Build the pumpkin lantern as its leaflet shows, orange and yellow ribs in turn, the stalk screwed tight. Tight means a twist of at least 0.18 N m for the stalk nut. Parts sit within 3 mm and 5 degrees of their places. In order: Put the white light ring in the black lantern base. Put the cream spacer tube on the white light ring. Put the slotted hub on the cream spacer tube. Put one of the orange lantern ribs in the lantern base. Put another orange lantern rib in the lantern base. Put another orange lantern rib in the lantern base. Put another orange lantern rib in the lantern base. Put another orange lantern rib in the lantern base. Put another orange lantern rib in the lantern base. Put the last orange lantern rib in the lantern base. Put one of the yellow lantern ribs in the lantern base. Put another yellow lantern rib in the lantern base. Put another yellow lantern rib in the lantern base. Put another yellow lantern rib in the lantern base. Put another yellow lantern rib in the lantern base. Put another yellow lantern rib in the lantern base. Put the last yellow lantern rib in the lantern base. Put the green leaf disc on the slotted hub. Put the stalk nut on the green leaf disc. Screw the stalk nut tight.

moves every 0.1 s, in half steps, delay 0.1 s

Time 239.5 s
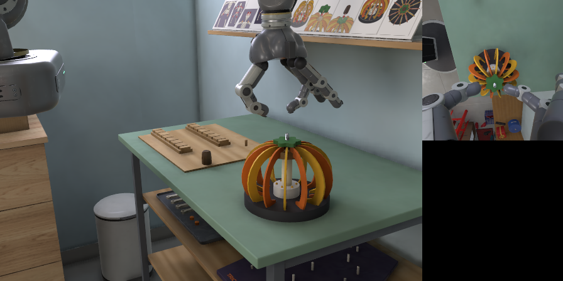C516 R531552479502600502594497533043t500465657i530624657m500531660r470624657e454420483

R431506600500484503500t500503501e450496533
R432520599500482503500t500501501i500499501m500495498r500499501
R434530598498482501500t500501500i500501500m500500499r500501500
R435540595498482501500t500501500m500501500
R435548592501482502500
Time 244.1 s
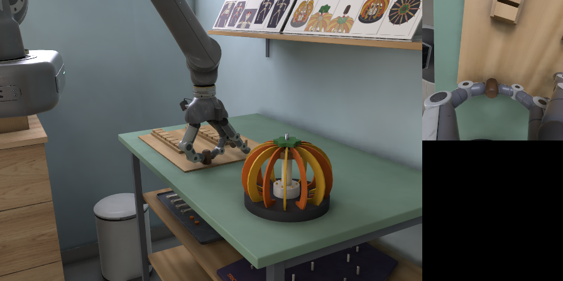C516 R494598536500600500579500562020t500475657i530621660m500519659r470617664e442447513

R512458482500490500500i500492506r500496503
R523448467500478500500i500492505
R539440444500460500500i500492505r500501499e526448453
R550436426500442500500i500492505e538444439
R557436414498428501500i500492505
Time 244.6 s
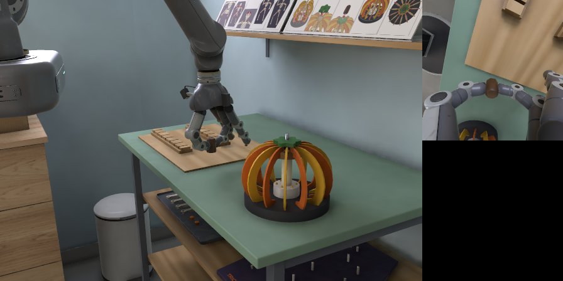C516 R500584526500600500562499579020t500476657i530607670m500519659r470608670e447433502

R562438410498418501500i500492504r500497502
R563440409498412501500i500493504r500495503
R562442408498410501500i500494503
R563442409498410501500
R563442409500412500500e529470416
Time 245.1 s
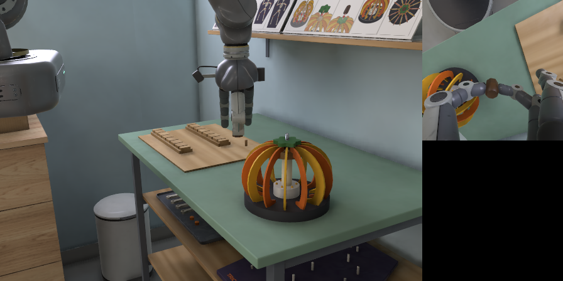C516 R515569504500600500494500600020t500476657i530597676m500519659r470604673e458422482

R563446409500418500500r500498501
R558452413498428501500
R553460422498444501500
R545470435500460500500
R534486451500474500500m500475485r500498501
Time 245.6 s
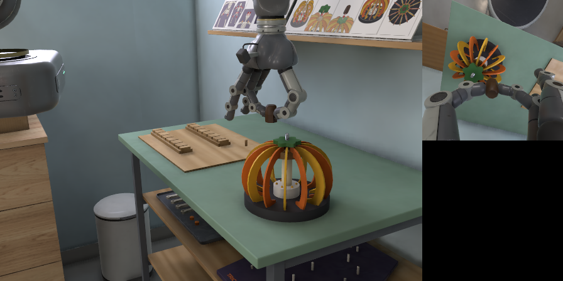C516 R531555480500600500429500570020t500476657i530595676m500519659r470602674e464416460

R525500466499486498500
R515512482
R504518495500500500500
R500514500
R500508500
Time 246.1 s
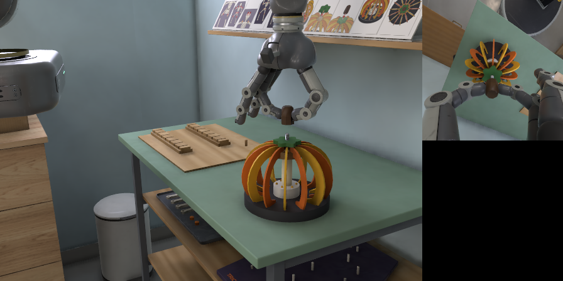C516 R537556471500600500420500560020t500476657i530595676m500519659r470600675e469417455

hold
hold
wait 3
R499502498
R499506498502500499500
R499506498504500499500
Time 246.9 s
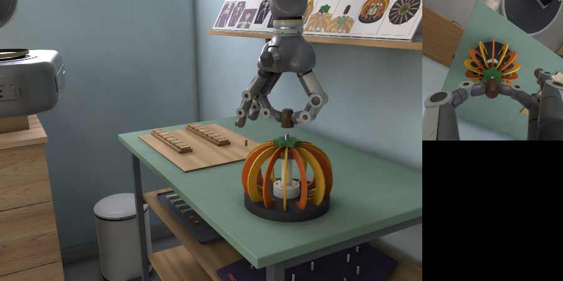C516 R537557471500600500420500560020t500476657i530595676m500519659r470600675e469418455

R499506498
R499506498503500500500
R500508500
R500508500502500499500
R502510499
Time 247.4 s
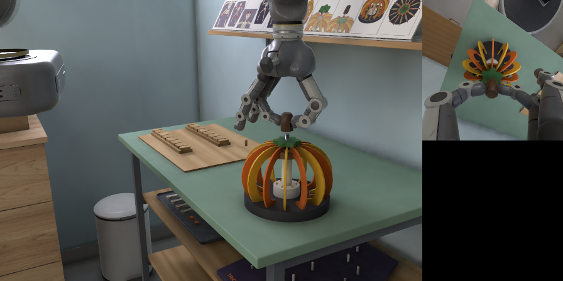C516 R537559471500600503420498560020t500476657i530595676m500519659r470600675e470418454

R500510500
R500510500
R500510500
R499510498
R499506498
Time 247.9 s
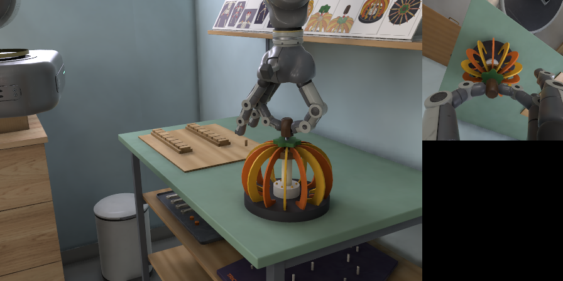C516 R537561471500600503420499560020t500476657i530595676m500519659r470600675e471419454

hold
hold
R500500500500534500500e493500522
R500500500500568500500
R498500501500588500500
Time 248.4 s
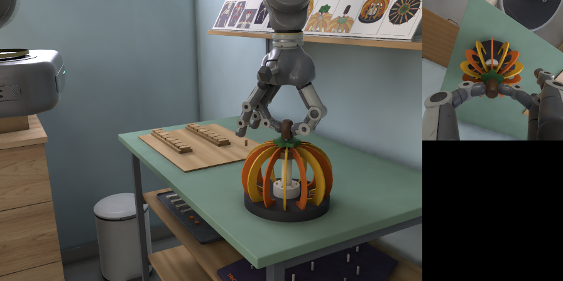C516 R537562471501600503432498573020t500476657i530595676m500519659r470600675e471420458

R497498500500600500500
R497498500500604500500
R498498501500604500500e481508553
R498498501500602500500
R498498501499602498500
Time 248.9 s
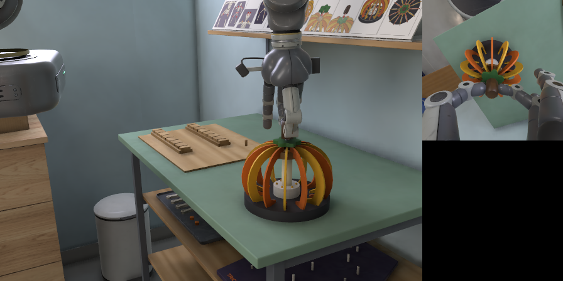C516 R537562472503600501510498599020t500476657i530595676m500519659r470600675e468421467

R498500501499604498500
R498498501500604500500e483520556
R498498501500602500500
R500500503499602498500
R500498503499604498500
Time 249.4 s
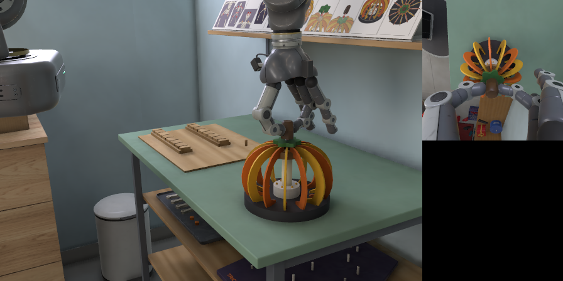C516 R538562471502600498589499546019t500476657i530595676m500519659r470600675e464426481

R501498502500604500500e485536552
R501500502500602500500
R501498502499602498500
R501498502500602500500
R501498502500602500500e491544543
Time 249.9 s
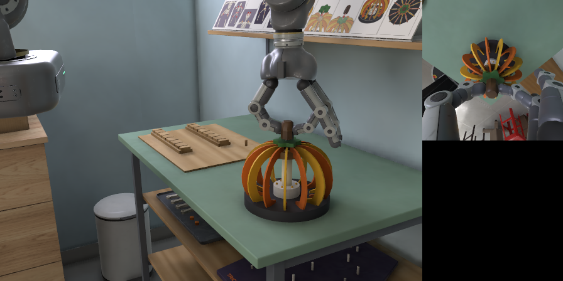C516 R538562471500600496587498451019t500476657i530595676m500519659r470600675e460435494

R501500502500602500500
R503498500499602498500
R502498499500602500500
R502500499500602500500e494548533
R502500499500604500500
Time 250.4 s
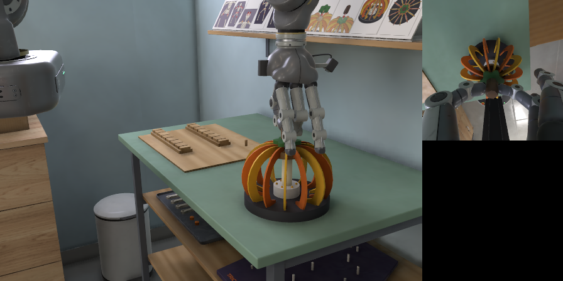C516 R537563471497600498508498400019t500476657i530595676m500519659r470600675e458447504

R502498499500604500500
R502498499500600500500
R500500497500596500500e493548525
R499498498500580500500
R500498497500560500500
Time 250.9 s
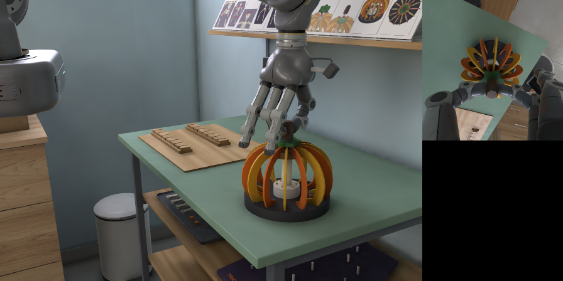C516 R537563471497600501418498443019t500476657i530595676m500519659r470600675e456462513

R500500497500532500500
R500498497500510500500
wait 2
Rt500507497m500486493
Rt500501500m500499500
Rt500498500m500501500
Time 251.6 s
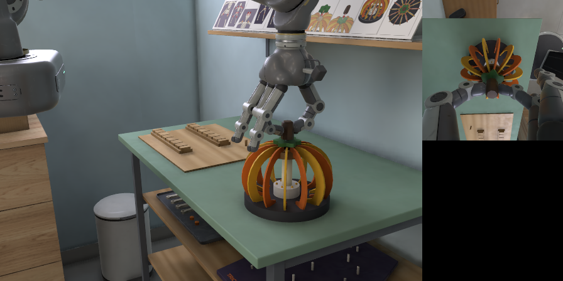C516 R537563471498600502408498461020t500476657i530595676m500519660r470600675e455464514

R500500497500494500500t500497500m500502500
R500502500500464500500t500496499m500503499
R501502502500432500500t500494501i500508496m500507500r500507496
R501500502500412500500t500495500i500517491r500514491e503462483
R500498500499400498500t500498500i500522486r500515490
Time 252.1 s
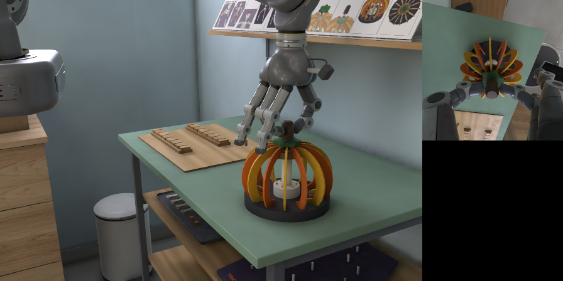C516 R537563471497600501421498438029t500471657i530596676m500524660r470601674e456460512

R500498500499396498500i500519487r500514490
R499498498500398500500i500512490r500512491
R500500500500398500500i500507494r500508493e508456470
R502500499500398500500i500503497r500505496
R501498502502396499500r500502498
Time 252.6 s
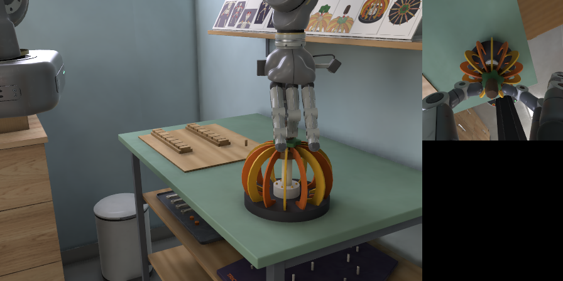C516 R537563471499600498508498400036t500469657i530620661m500528660r470623659e458447505

R500498500502396499500r500505496e510456461
R500498500500398500500i500505496
R500498503501398502500r500502498
R501498502501398502500
R502498499500398500500i500501499e513468456
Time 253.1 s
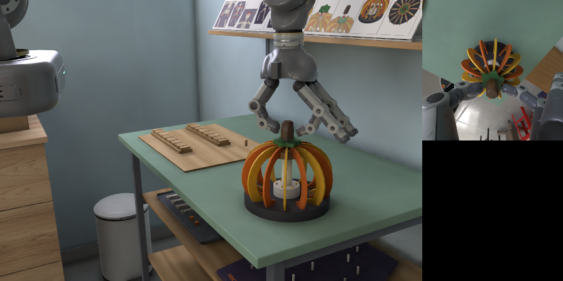C516 R538562471500600499593499462036t500469657i530624657m500528660r470625657e462433491

R500498500500396500500
R498500501501398502500
R500500500501398502500e515478458
R500500500500398500500
R498500501500398500500
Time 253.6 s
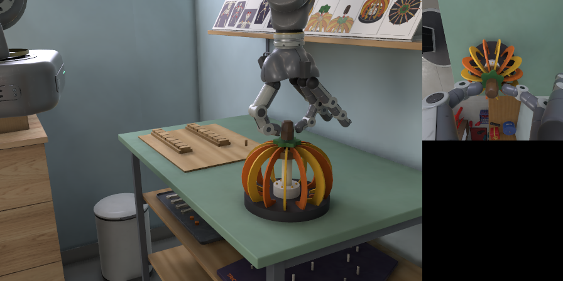C516 R538562471500600500587500549036t500469657i530625657m500528660r470625657e465427481

R497500500500396500500
R499498498500398500500
R500498500498398501500e511492463
R500500500498398501500
R497500500500398500500
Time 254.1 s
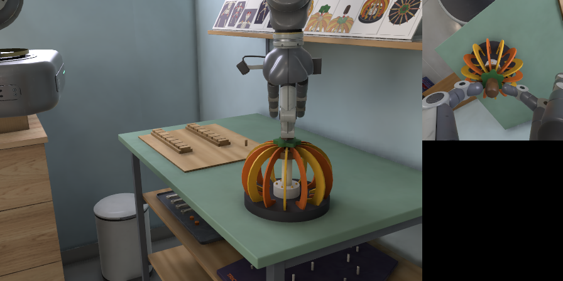C516 R537562472500600499496501600036t500469657i530625657m500528660r470625657e469422466

R499500498501398502500e511492463
R499500498501398502500
R498500501500404500500
R500500500500412500500
R499500498500434500500
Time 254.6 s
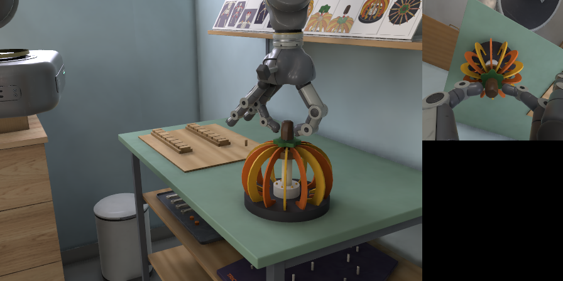C516 R537562472500600500420500560036t500469657i530625657m500528660r470625657e471421458

R502500499500456500500
R500500500500478500500
hold
hold
hold
